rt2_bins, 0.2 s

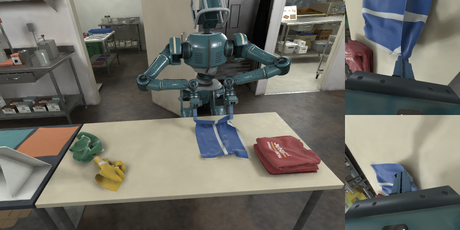R 401 -119 870, 53 0 -85, -85 -1 -53, 2. L 397 99 871, 53 0 -85, -85 0 -53, 4. Base. Camera 1378 -263 1524, -85 1 -53, 4 100 -5

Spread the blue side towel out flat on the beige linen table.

0 109 128 114 128 134 128 255 108 128 114 128 134 128 241 128 128 128
